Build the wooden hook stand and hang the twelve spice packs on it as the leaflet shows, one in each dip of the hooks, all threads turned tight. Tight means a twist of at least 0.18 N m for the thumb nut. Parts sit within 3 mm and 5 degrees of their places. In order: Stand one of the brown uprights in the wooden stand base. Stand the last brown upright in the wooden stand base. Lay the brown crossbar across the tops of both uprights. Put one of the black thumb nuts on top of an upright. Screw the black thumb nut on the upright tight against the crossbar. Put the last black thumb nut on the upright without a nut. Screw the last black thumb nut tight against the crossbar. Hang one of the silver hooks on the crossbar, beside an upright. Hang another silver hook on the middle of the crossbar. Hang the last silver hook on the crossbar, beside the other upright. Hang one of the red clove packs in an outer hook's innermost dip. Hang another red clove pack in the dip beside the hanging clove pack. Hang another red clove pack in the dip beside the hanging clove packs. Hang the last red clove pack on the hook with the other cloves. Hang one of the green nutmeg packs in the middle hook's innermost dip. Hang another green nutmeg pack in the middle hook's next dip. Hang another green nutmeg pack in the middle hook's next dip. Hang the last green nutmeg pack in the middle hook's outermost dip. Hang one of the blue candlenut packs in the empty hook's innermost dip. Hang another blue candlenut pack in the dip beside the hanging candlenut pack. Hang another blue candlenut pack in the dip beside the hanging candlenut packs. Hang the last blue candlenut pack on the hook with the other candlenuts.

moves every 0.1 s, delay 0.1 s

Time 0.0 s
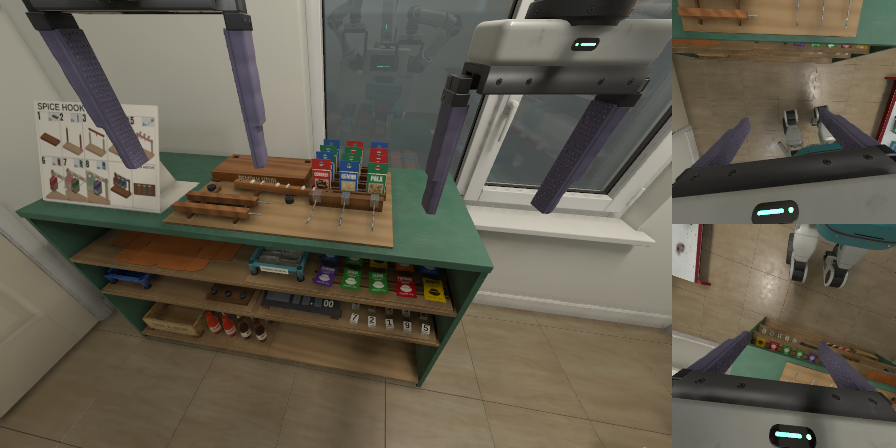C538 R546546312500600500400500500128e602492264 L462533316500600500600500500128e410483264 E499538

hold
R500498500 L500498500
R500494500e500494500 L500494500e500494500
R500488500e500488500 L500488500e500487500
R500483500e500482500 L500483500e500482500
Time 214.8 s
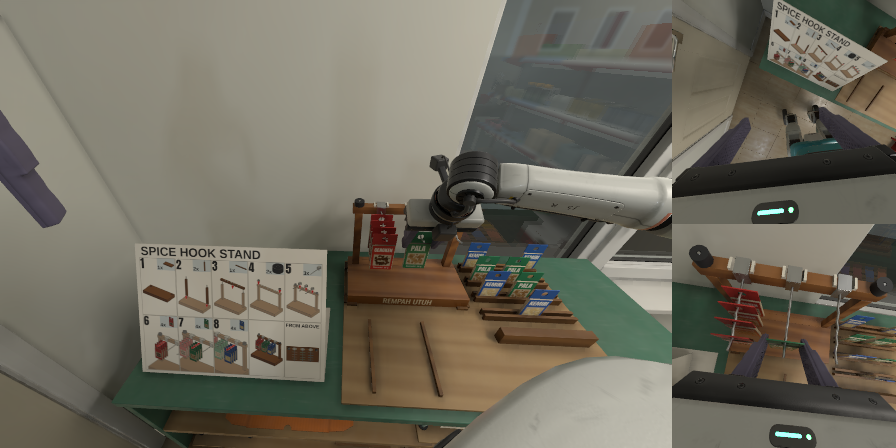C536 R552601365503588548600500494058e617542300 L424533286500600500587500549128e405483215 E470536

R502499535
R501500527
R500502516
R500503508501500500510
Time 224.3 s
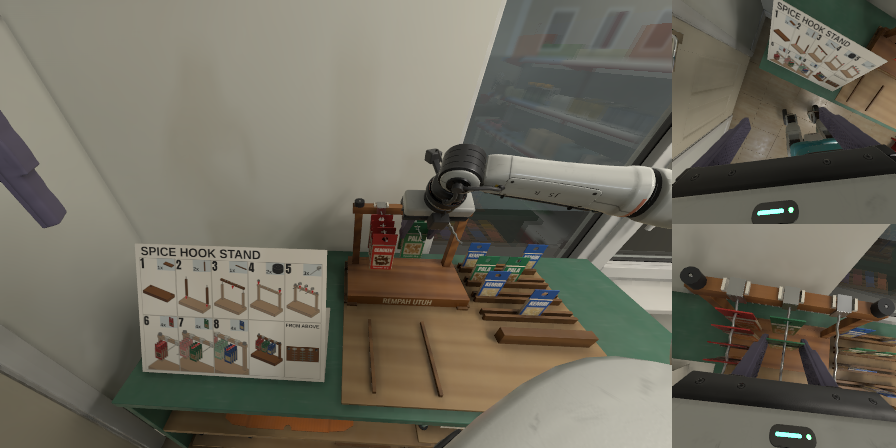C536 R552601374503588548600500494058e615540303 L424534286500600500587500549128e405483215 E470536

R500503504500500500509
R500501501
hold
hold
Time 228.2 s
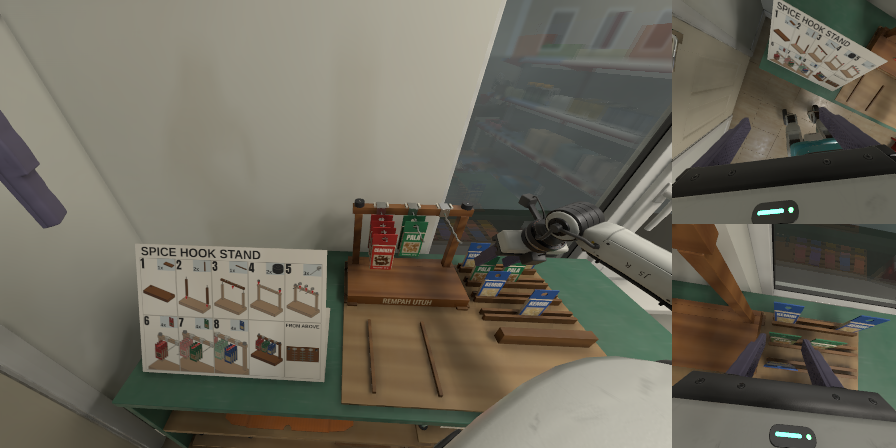C536 R611628373503588548600500494067e626570267 L424534286500600500587500549128e405483215 E470536

R500515508e499500507
R500507504e500499503
hold
hold
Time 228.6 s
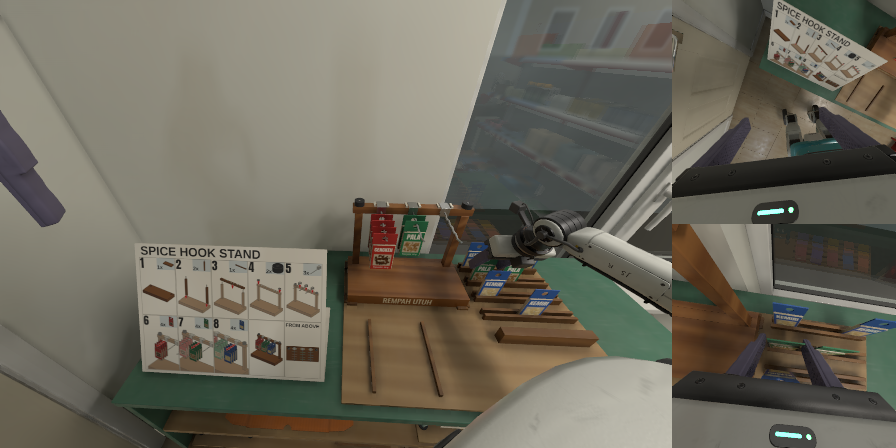C536 R611633376503588548600500494067e626569271 L424533286500600500587500549128e405483215 E470536

R501500500500500500487
hold
hold
hold
hold
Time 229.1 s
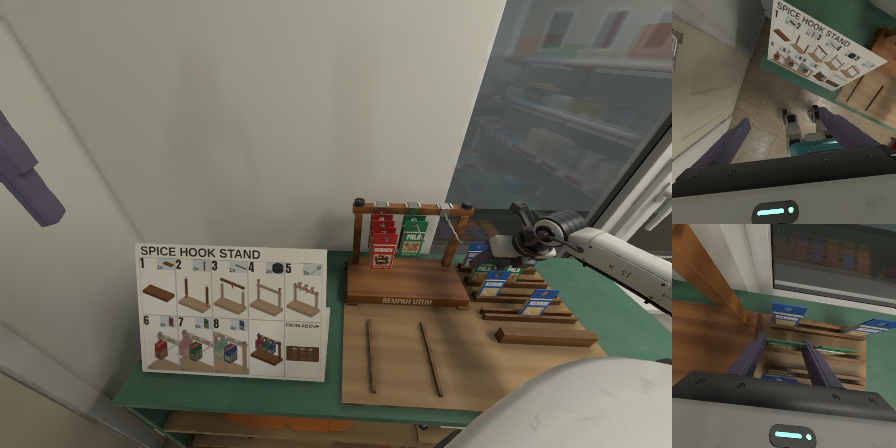C536 R611633376503588548600500494065e626569271 L424533286500600500587500549128e405483215 E470536

hold
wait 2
R499494500
R500486500
R500474500
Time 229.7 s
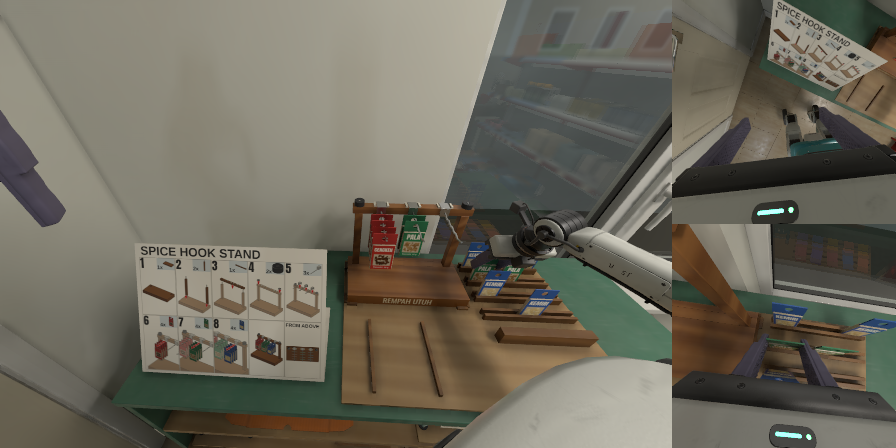C536 R611632376503588548600500494058e626569271 L424533286500600500587500549128e405483215 E470536

R499463500e501496500
R500455500e500497503
R500451501e500495506
R499453500e501492507
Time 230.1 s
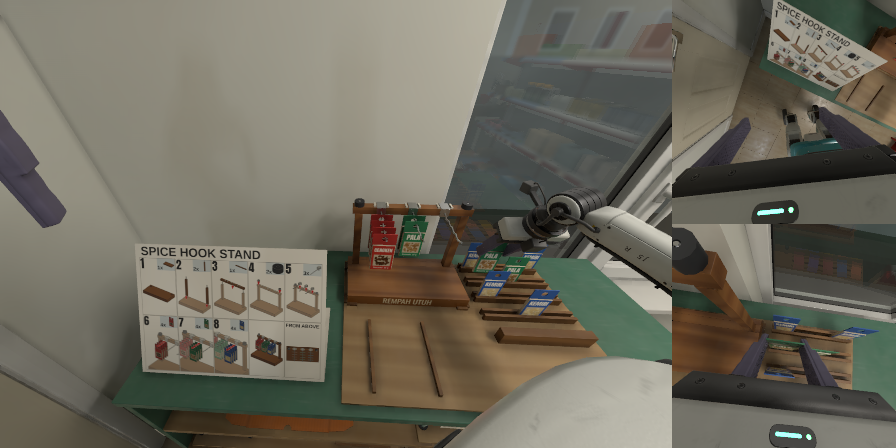C536 R611617376503587549600500495058e626567271 L424533286500600500587500549128e405483216 E470536

R499459498e500492509
R496473491
R491486482
R485496469
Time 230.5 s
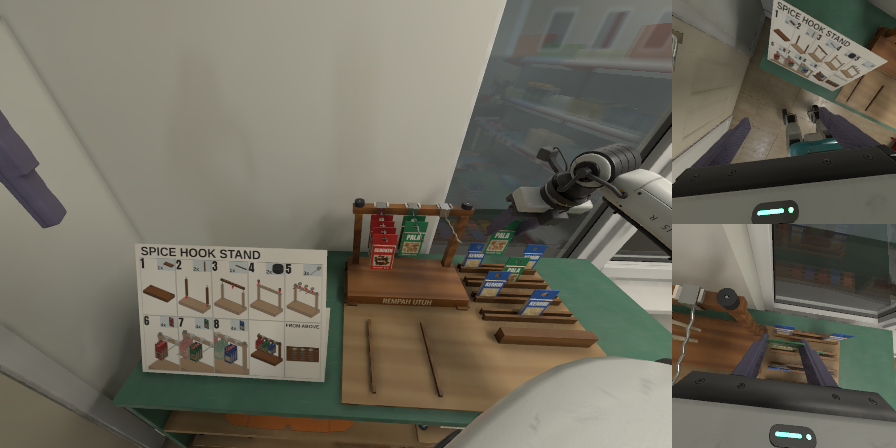C536 R610600375503587548600500495058e627565273 L424534286500600500587500549128e405483215 E470536

R480500460e500517474
R474502458e498517476
R468502461e498512480
R461502468e499504492
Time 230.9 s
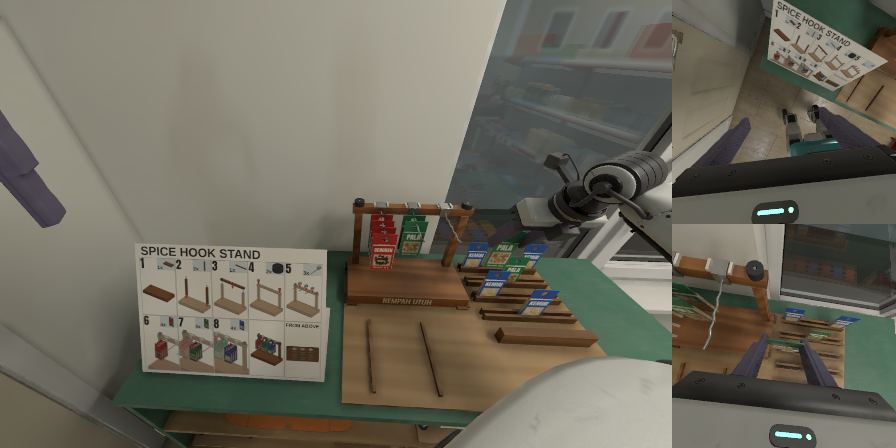C536 R601599359503587549600500494058e626571263 L424533286500600500587500549128e405483216 E470536

R455502478e501497506
R450501489e502488523
R447501497e501478537
R447500501500500501500e498473544
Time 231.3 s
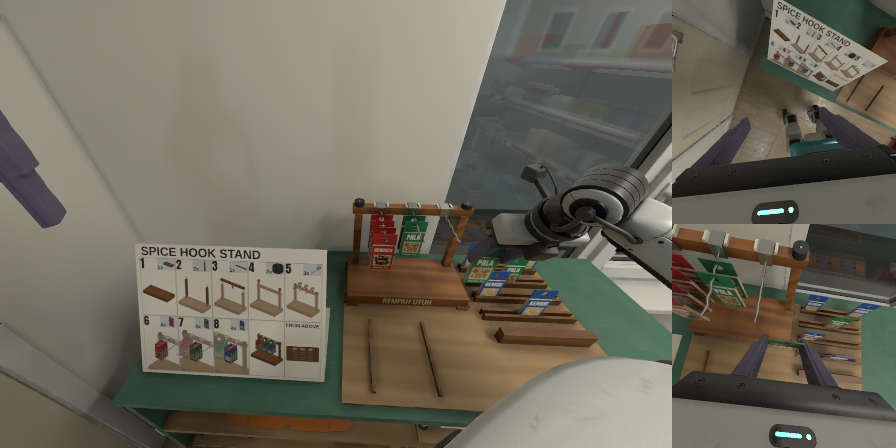C536 R585599349503587549600499494058e627570265 L424533286500600500587500549128e405483216 E470536

R448500503
R452500503
R458500501
R469500501
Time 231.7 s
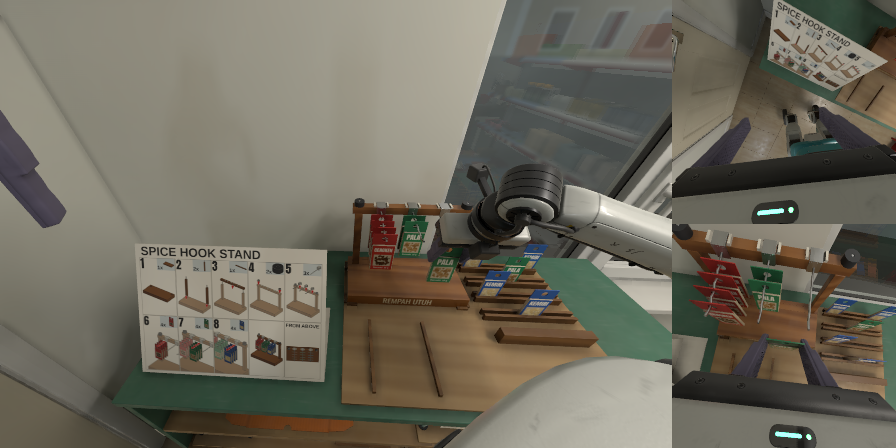C536 R560599350504587549600499493058e625555286 L424533286500600500587500549128e405483215 E470536

R481500501
R491501500
hold
hold
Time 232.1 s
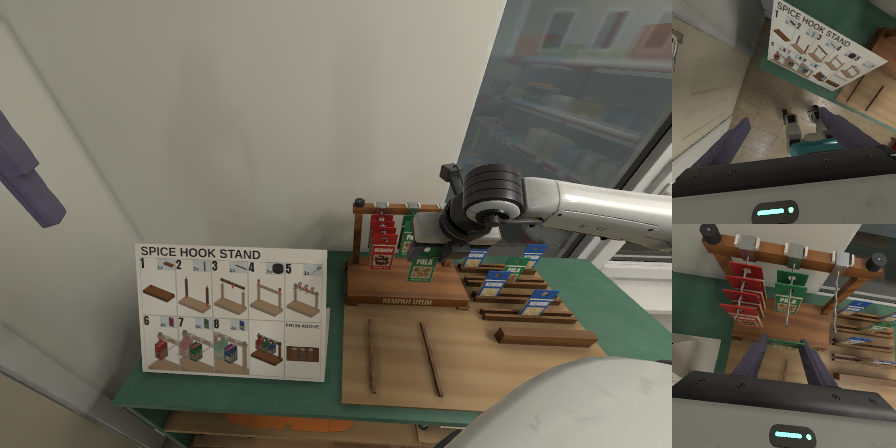C536 R551600350503587549600500494058e620546295 L424533286500600500587500549128e405483215 E470536

hold
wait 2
R501500507
R501500515
R501502523
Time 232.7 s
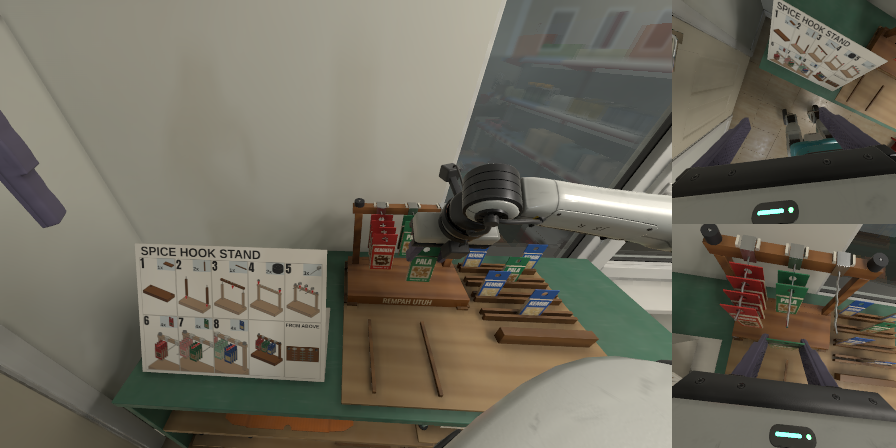C536 R551600351503587549600500494058e620546295 L424533286500600500587500549128e405483215 E470536

R501504528500499500500
R502503530
R501501529
R501502521
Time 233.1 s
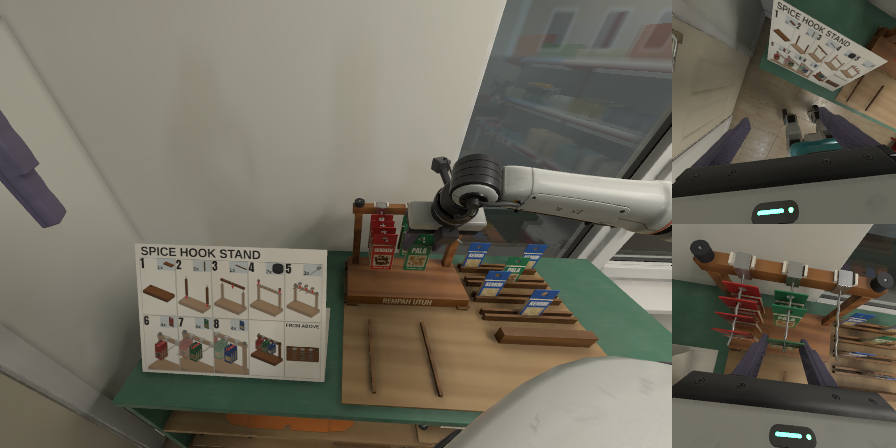C536 R552601363503588548600500495058e618542299 L424533286500600500587500549128e405483215 E470536

R500504511501500500510
R500503504501500500509
hold
R500500501
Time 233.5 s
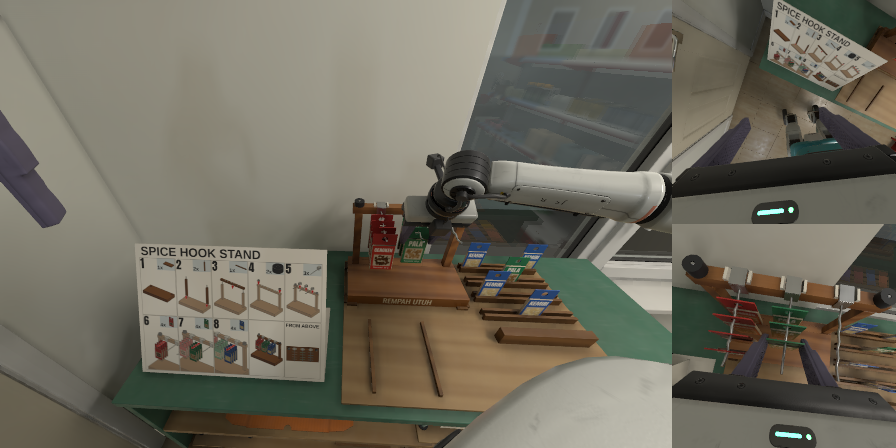C536 R552602369503587548600500495058e616541301 L424533286500600500587500549128e405483215 E470536

hold
R500500500
hold
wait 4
R500494498
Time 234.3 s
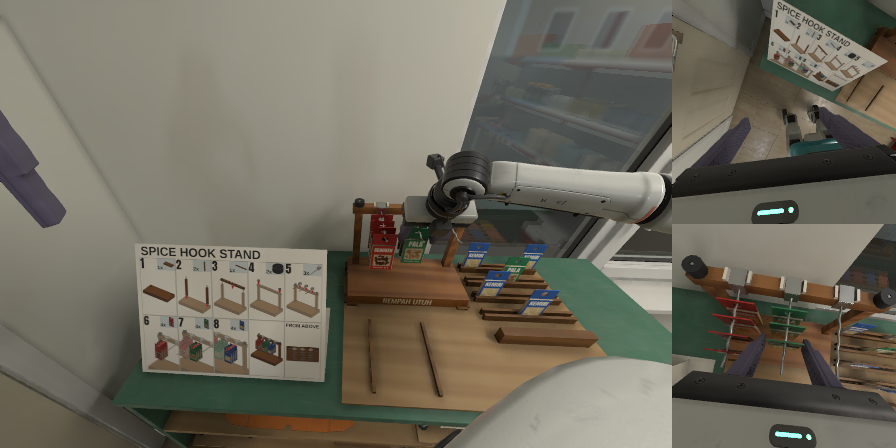C536 R552602369503587549600500495067e616541301 L424533286500600500587500549128e405483215 E470536

R500487495
R500476490
R500466487
R504466487
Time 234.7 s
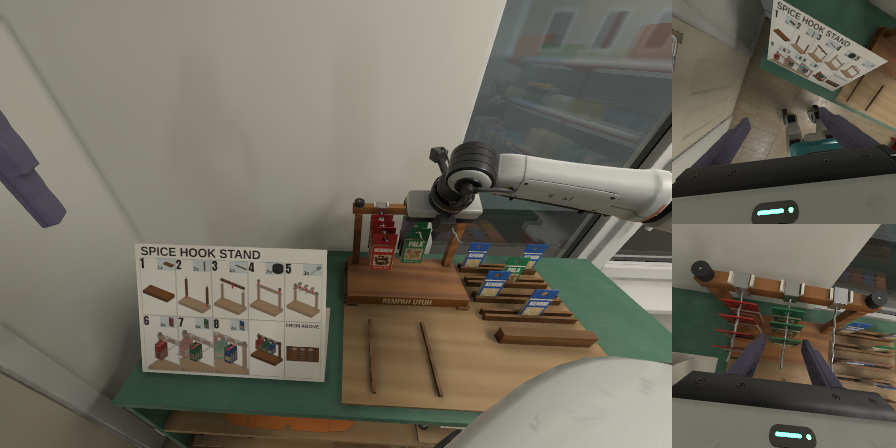C536 R552596367502587549600500495067e617541300 L424533286500600500587500549128e405483215 E470536

R512473489
R526484492
R540493496
R548499497
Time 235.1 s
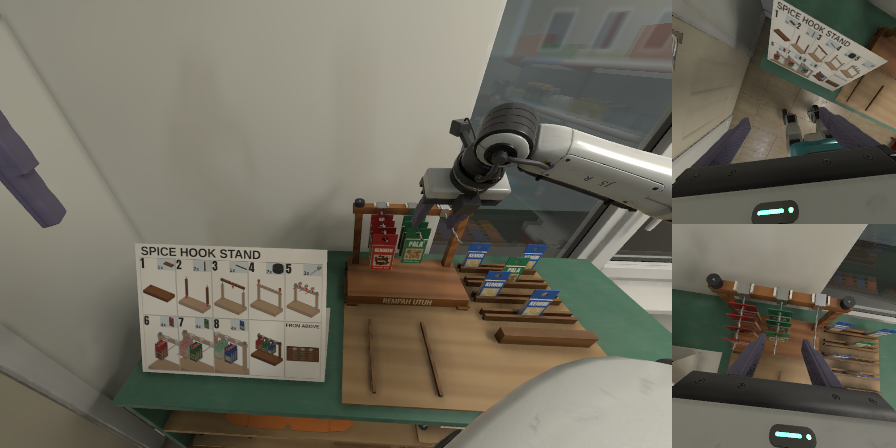C536 R558584362502587549600500495067e621545295 L424534286500600500587500549128e405483215 E470536

R552501497
R553503498
R553506499
R551511501e503522472
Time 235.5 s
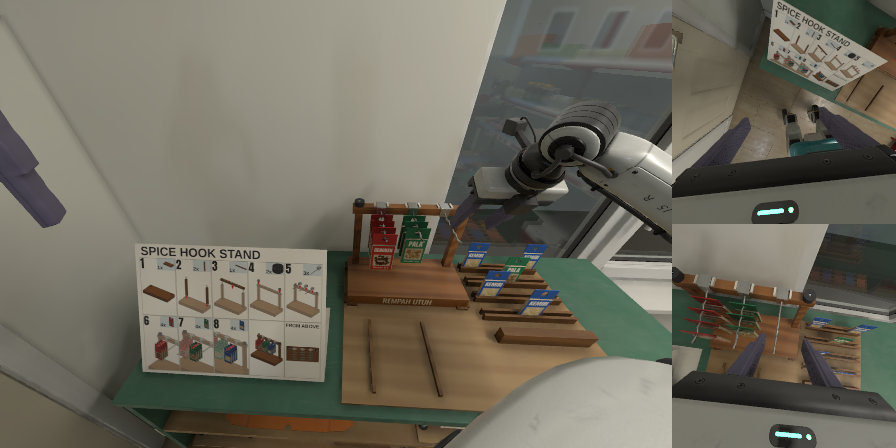C536 R580584361502587549600501495067e626559280 L424533286500600500587500549128e405483216 E470536

R549516502500501499500e501520475
R546522504e500517477
R544528505e499514478
R542532506e498512482
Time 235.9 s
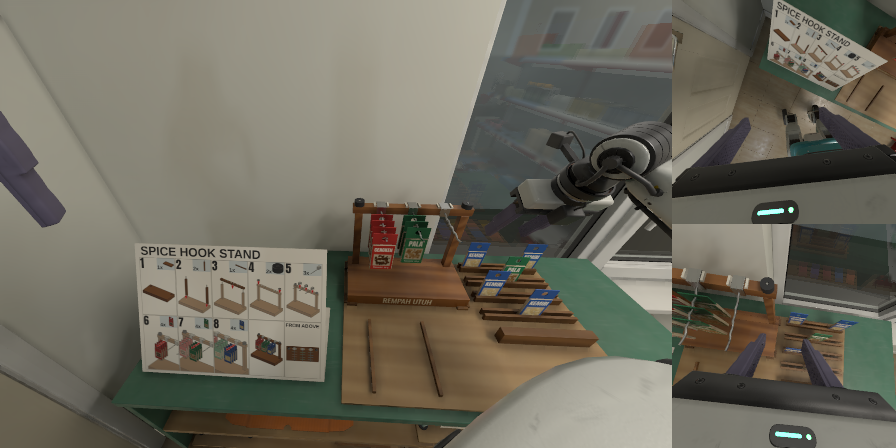C536 R599590361502587549600501495067e627568268 L424533286500600500587500549128e405483216 E470536

R541533506e498511484
R540534506e498508489
R539533507e499505492
R534532508e499504497
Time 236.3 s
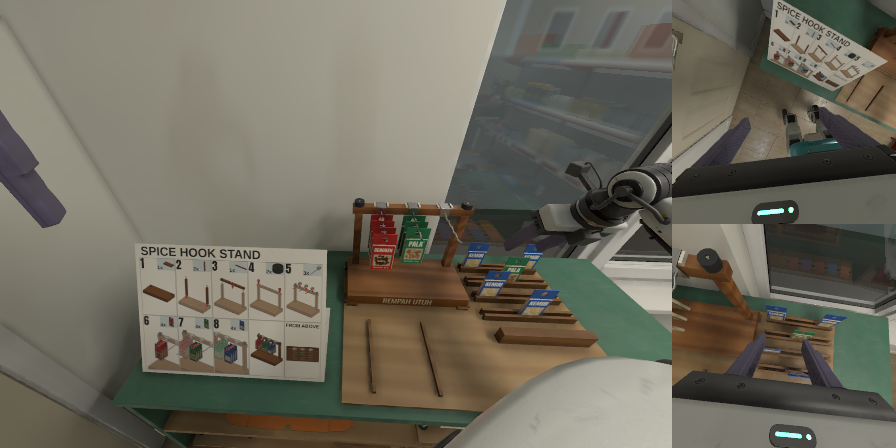C536 R620606364502588548600500494067e626573261 L424533286500600500587500549128e405483215 E470536

R526530509e498504501
R514523509e498503503
R505514507
R501506504
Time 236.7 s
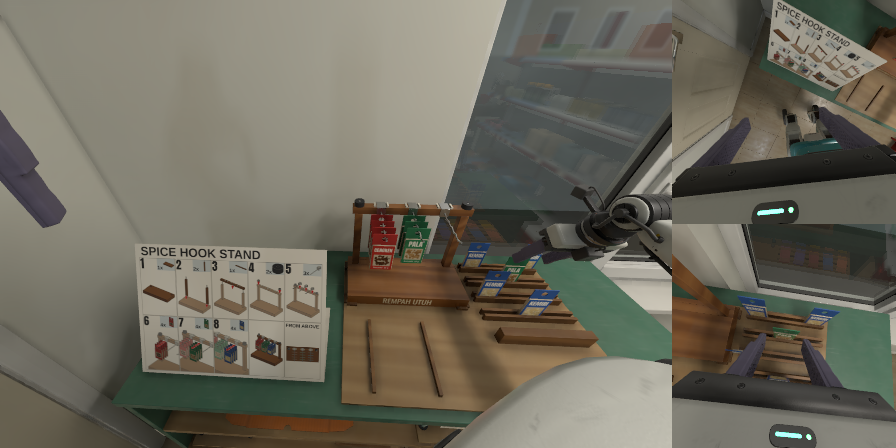C536 R631618367502588548600500494067e625574261 L424533286500600500587500549128e405483215 E470536

hold
hold
hold
hold
R500503502
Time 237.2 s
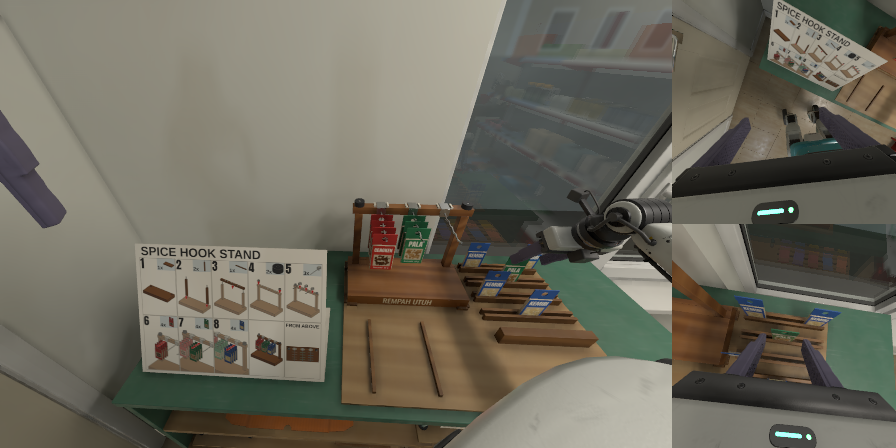C536 R632620368503587549600500494067e625574261 L424534286500600500587500549128e405483215 E470536

R500508504
R500514508
R501519511
R501521512e498502511
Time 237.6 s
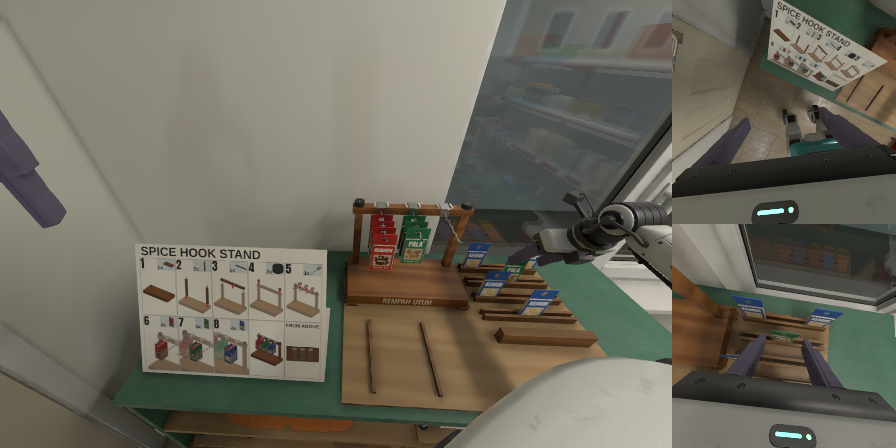C536 R632624370503587549600500494067e625574263 L424534286500600500587500549128e405483216 E470536

R501521511e497503511
R500515508e498502508
R500509505e499501505
R500504502
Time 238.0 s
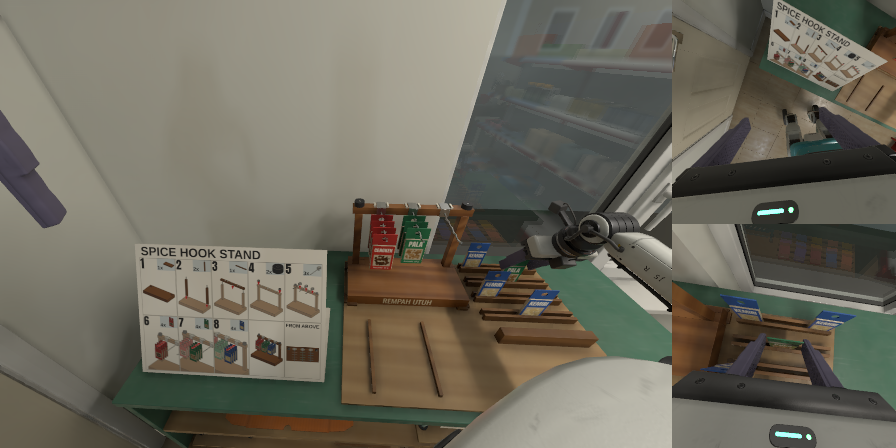C536 R632632375503587548600500494067e624575267 L424534286500600500587500549128e405483215 E470536

hold
hold
R500500500500500500487
hold
R500501501
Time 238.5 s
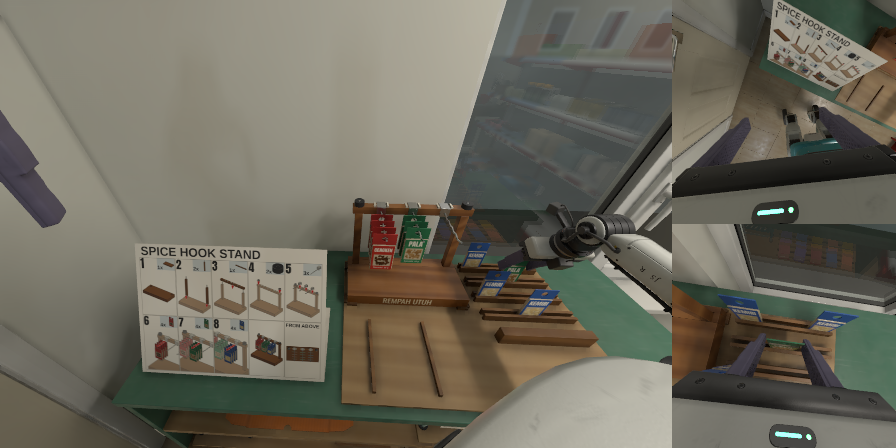C536 R632633375503587549600500494067e624575267 L424533286500600500587500549128e405483215 E470536

hold
hold
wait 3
R500494500
R500486500
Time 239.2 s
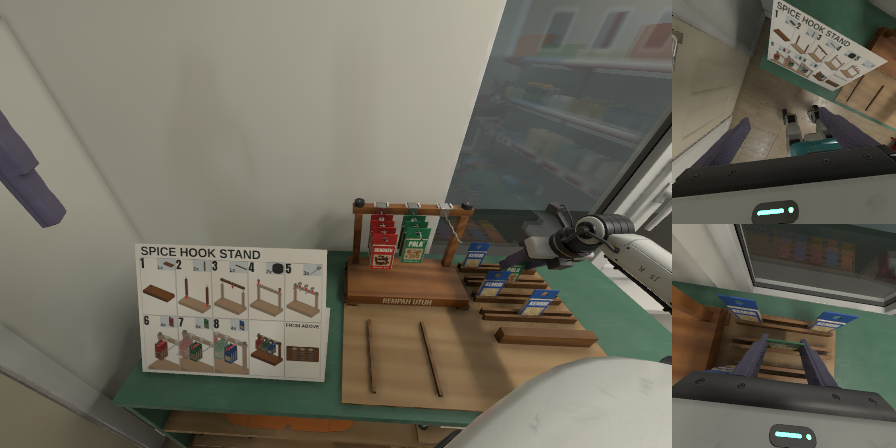C536 R632633375503587549600500494058e624575268 L424533286500600500587500549128e405483216 E470536

R500473500e502494502
R500461500e503491504
R500453500e503489506
R499450500e503488508
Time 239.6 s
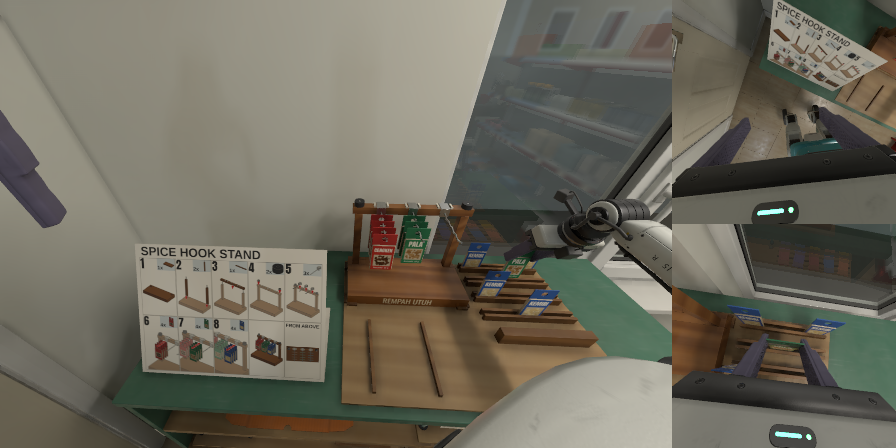C536 R632622375503587549600500494058e625572268 L424533286500600500587500549128e405483216 E470536

R499453500e502489510
R498460498e501491509
R490474493e501497502
R481488485e501503493
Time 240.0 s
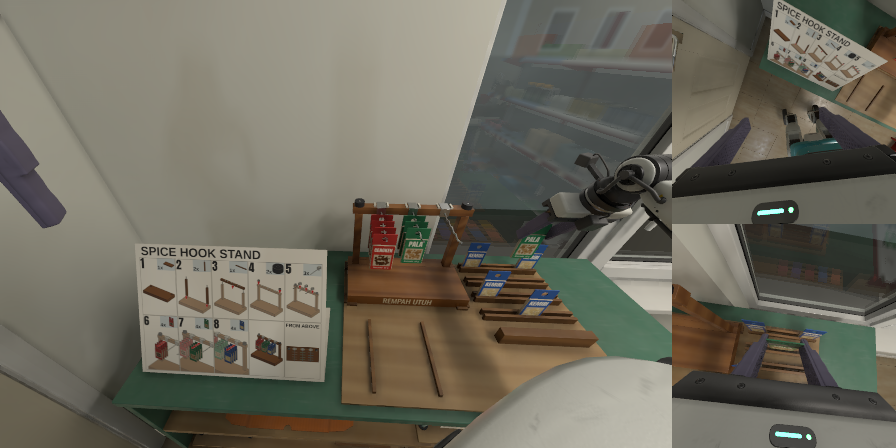C536 R632602375503587549600500494058e626568271 L424534286500600500587500549128e405483215 E470536

R471497477e500509485
R463500471e499511481
R459502468e498512481
R458502468499500501500e497512484
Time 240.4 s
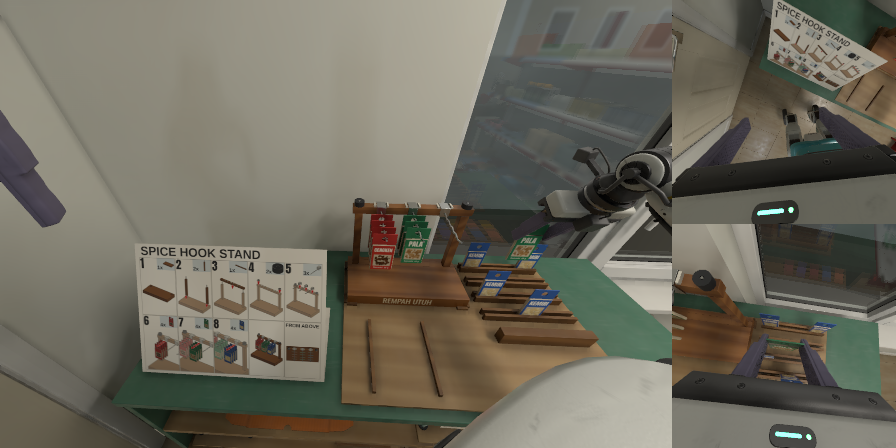C536 R620599366504587549600499494058e626571265 L424533286500600500587500549128e405483216 E470536

R456502470e498507489
R453502474e499503494
R450502480e500499504
R448501486e501493515
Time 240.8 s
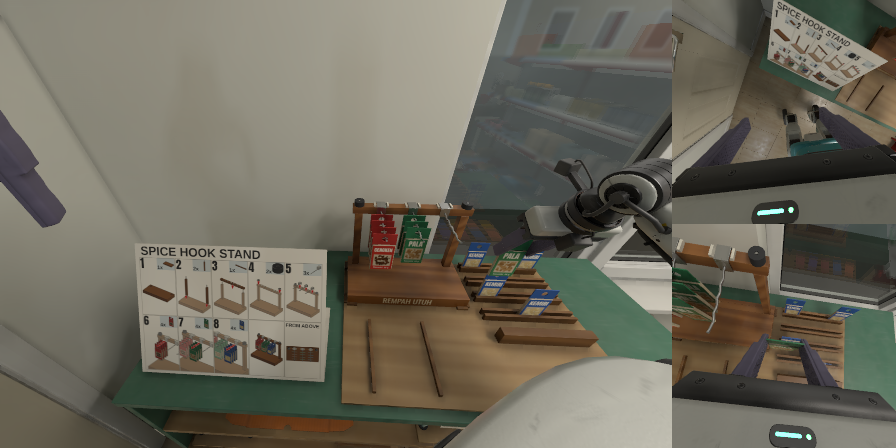C536 R600599353504587549600499493058e625575259 L424533286500600500587500549128e405483216 E470536

R447501493e502486526
R446500499e501479537
R446500502e500470544
R447500502e497460547
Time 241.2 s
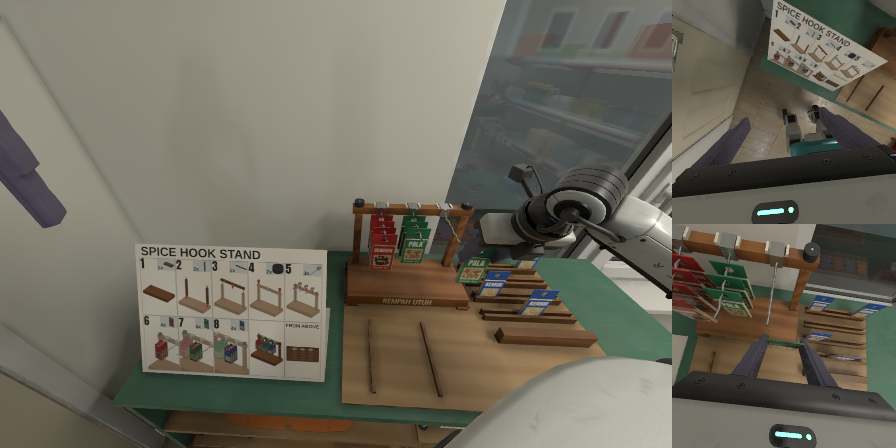C536 R577599349504587549600499493058e626569270 L424534286500600500587500549128e405483216 E470536

R451500502e491454547
R456500502e488455543
R467501501
R479501500
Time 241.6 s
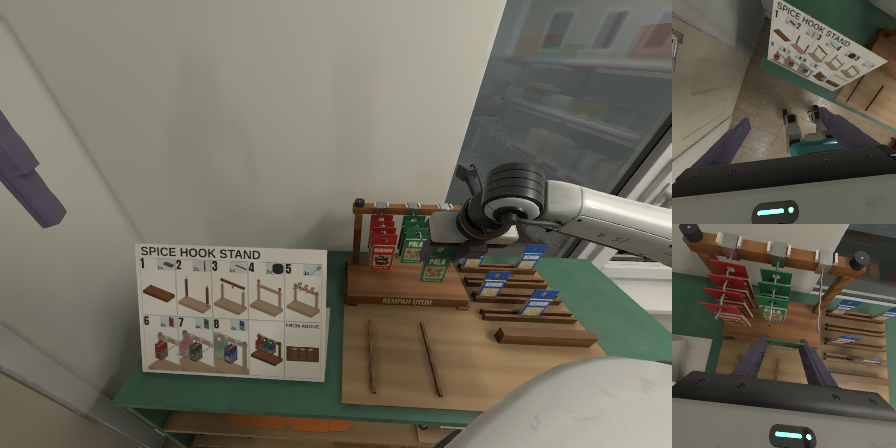C536 R556599351504587549600499493058e623550290 L424533286500600500587500549128e405483215 E470536

R491500501
hold
hold
hold
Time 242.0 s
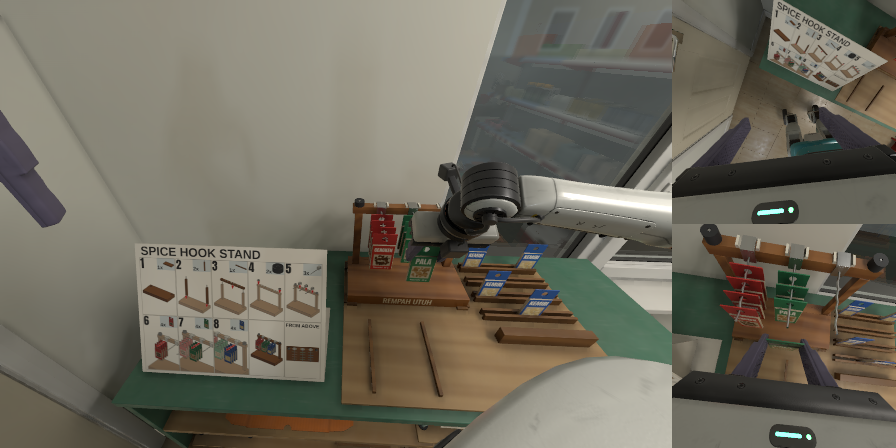C536 R551599351503587548600500494058e620545296 L424533286500600500587500549128e405483215 E470536

hold
R500500504
R501500509
R501501516
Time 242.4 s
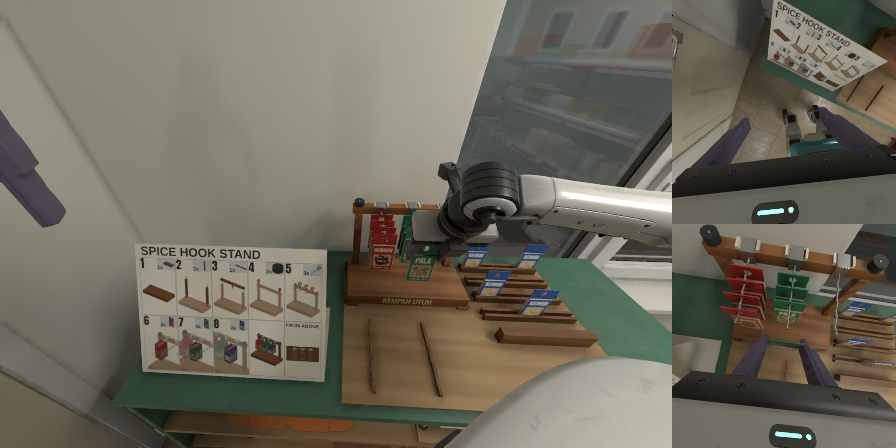C536 R551599352503587548600500494058e620545296 L424533286500600500587500549128e405483216 E470536

R501502521
R501504520
R501505516
R501504511
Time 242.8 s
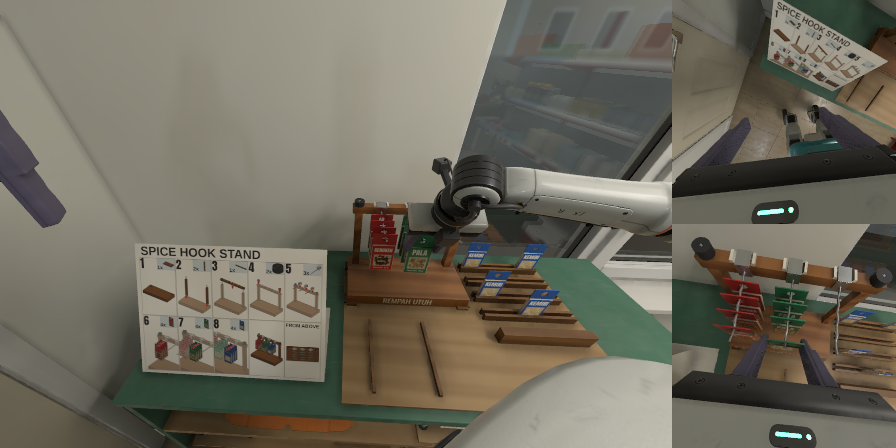C536 R551601359503588548600500494058e619543298 L424533286500600500587500549128e405483215 E470536

R500504506500500500510
R500503503500500500509
hold
hold
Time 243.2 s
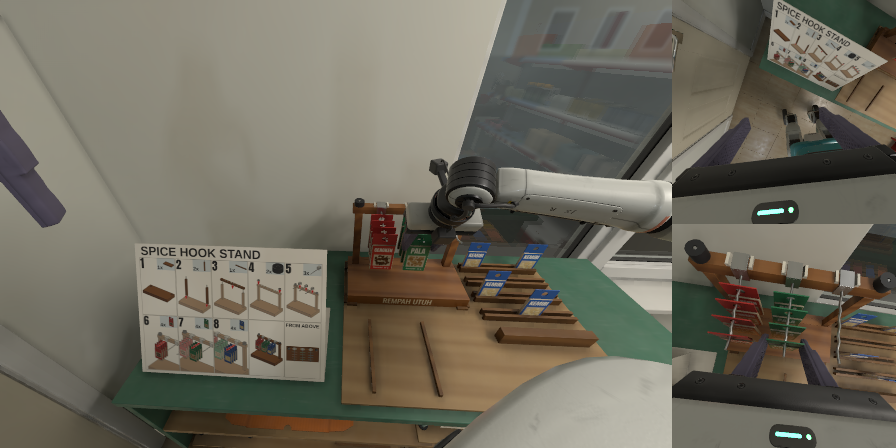C536 R552602363503588548600500494058e618543299 L424533286500600500587500549128e405483215 E470536

hold
hold
R500494498
R500487495
R499476491
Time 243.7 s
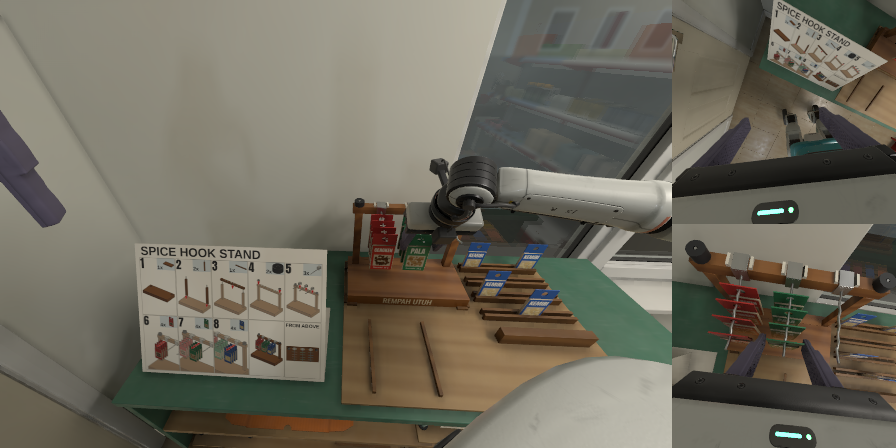C536 R552601362503588548600500494067e618543299 L424533286500600500587500549128e405483215 E470536

R500467487
R504467486
R510474487
R523486488
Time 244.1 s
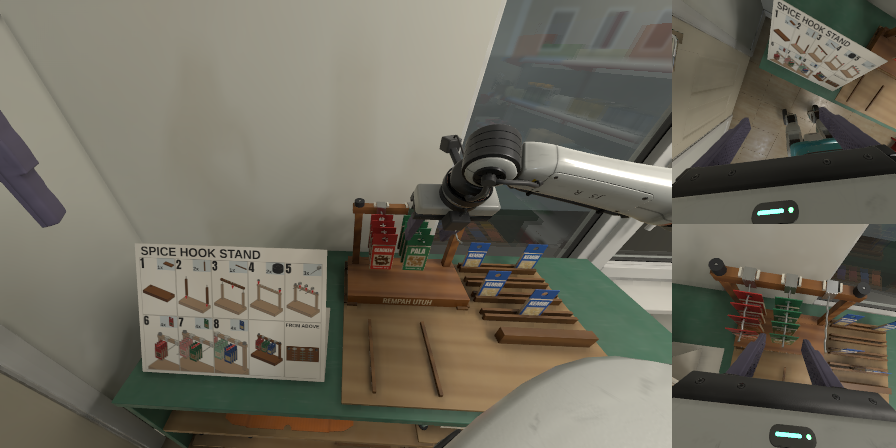C536 R552590358503587549600500494067e619543297 L424533286500600500587500549128e405483215 E470536

R536497489
R545504489e517539460
R549506489e512543456
R550509489e507540455
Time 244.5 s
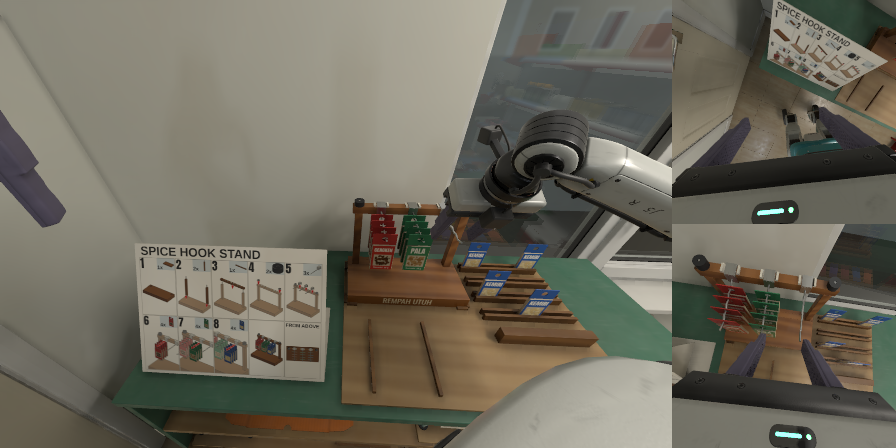C536 R566586352503587548600500494067e625554285 L424533286500600500587500549128e405483216 E470536

R550511489
R549515488e503522451
R548516489
R547520489
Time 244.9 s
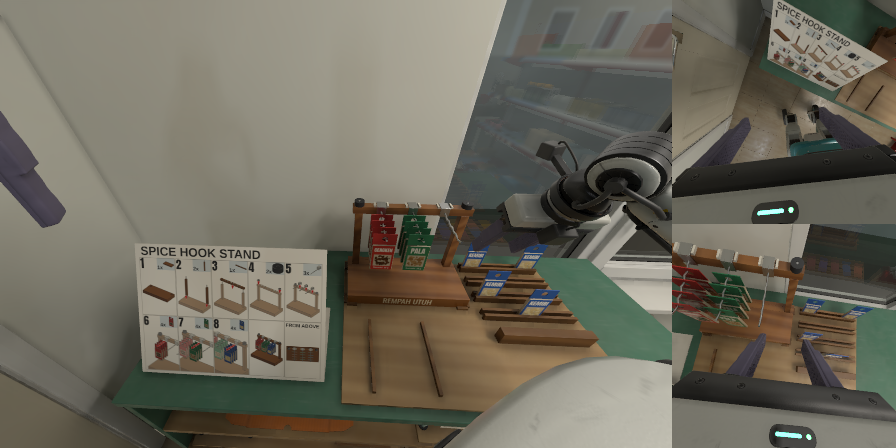C536 R588591347502588548600501494067e627569263 L424533286500600500587500549128e405483215 E470536

R545524490
R544527490e491515463
R543528490e489515467
R542528490e489512472
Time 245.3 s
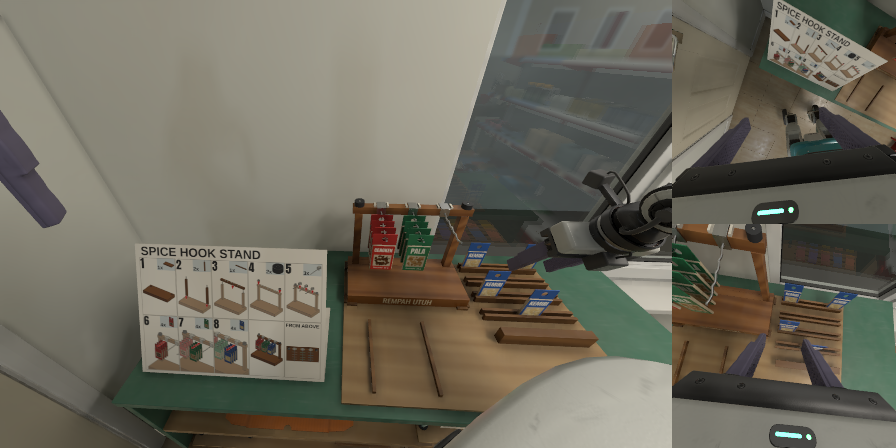C536 R608601342502588548600500494067e624576245 L424533286500600500587500549128e405483215 E470536

R541528491e491508477
R535528494e494503482
R528527498e500493486
R516521502e504489492
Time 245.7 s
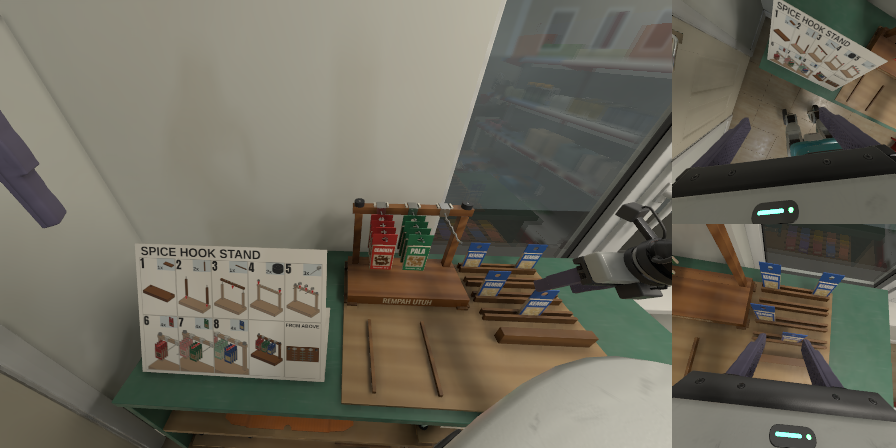C536 R625613338502588548600501494067e620580235 L424534286500600500587500549128e405483215 E470536

R506513504e504492498
R501506504e502496500
hold
R500500500
